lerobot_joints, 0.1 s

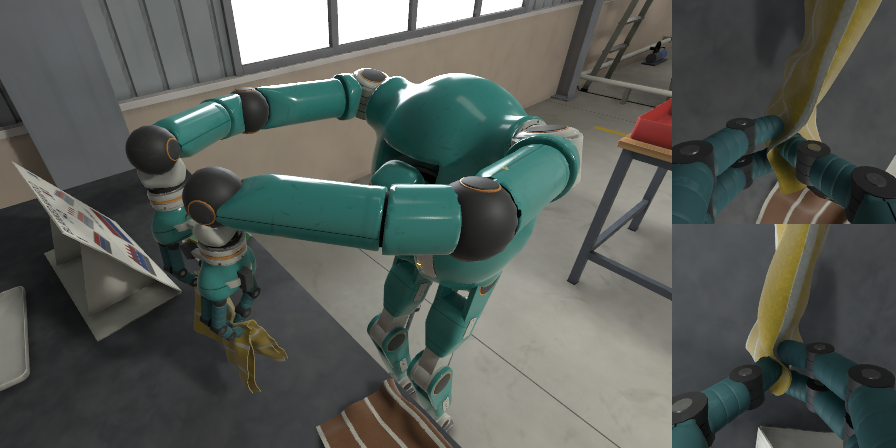R joints 101 29 -66 53 94 -95 25, 582 -40 1041, 0 11 -99, 94 35 3, 0, tips 0 -10 145, 12 4 146, -12 4 146. L joints 103 42 -77 68 -79 88 -112, 572 98 1039, 5 -8 -100, -94 -35 -2, 0, tips 0 5 145, 12 -9 147, -12 -9 145. Torso joints 480. Base. Camera 667 527 1513, -45 -67 -59, -81 58 -4
{"right_j1.pos": 101.1, "right_j2.pos": 29.1, "right_j3.pos": -66.2, "right_j4.pos": 52.7, "right_j5.pos": 94.1, "right_j6.pos": -94.8, "right_j7.pos": 24.8, "right_grip.pos": 0, "right_thumb_x.pos": 0.0, "right_thumb_y.pos": -10.0, "right_thumb_z.pos": 145.0, "right_index_x.pos": 11.5, "right_index_y.pos": 3.9, "right_index_z.pos": 146.4, "right_middle_x.pos": -11.5, "right_middle_y.pos": 4.2, "right_middle_z.pos": 146.5, "left_j1.pos": 102.9, "left_j2.pos": 42.0, "left_j3.pos": -76.8, "left_j4.pos": 68.0, "left_j5.pos": -79.2, "left_j6.pos": 87.7, "left_j7.pos": -111.5, "left_grip.pos": 0, "left_thumb_x.pos": 0.0, "left_thumb_y.pos": 4.7, "left_thumb_z.pos": 144.6, "left_index_x.pos": 11.5, "left_index_y.pos": -8.5, "left_index_z.pos": 147.3, "left_middle_x.pos": -11.5, "left_middle_y.pos": -8.6, "left_middle_z.pos": 145.0, "t1.pos": 479.6, "forward.pos": 0.0, "left.pos": 0.0, "turn_left.pos": 0.0}

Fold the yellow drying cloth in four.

{"right_j1.pos": 101.0, "right_j2.pos": 29.1, "right_j3.pos": -66.1, "right_j4.pos": 53.1, "right_j5.pos": 93.9, "right_j6.pos": -94.6, "right_j7.pos": 27.5, "right_grip.pos": 0, "right_thumb_x.pos": 0.0, "right_thumb_y.pos": 18.0, "right_thumb_z.pos": 128.0, "right_index_x.pos": 11.5, "right_index_y.pos": -18.3, "right_index_z.pos": 133.5, "right_middle_x.pos": -11.5, "right_middle_y.pos": -18.9, "right_middle_z.pos": 133.2, "left_j1.pos": 102.8, "left_j2.pos": 41.4, "left_j3.pos": -76.6, "left_j4.pos": 65.6, "left_j5.pos": -79.1, "left_j6.pos": 88.1, "left_j7.pos": -116.3, "left_grip.pos": 0, "left_thumb_x.pos": 0.0, "left_thumb_y.pos": -21.8, "left_thumb_z.pos": 127.0, "left_index_x.pos": 11.5, "left_index_y.pos": 16.2, "left_index_z.pos": 133.7, "left_middle_x.pos": -11.5, "left_middle_y.pos": 10.3, "left_middle_z.pos": 135.3, "t1.pos": 479.6, "forward.pos": 0.0, "left.pos": 0.0, "turn_left.pos": 0.0}
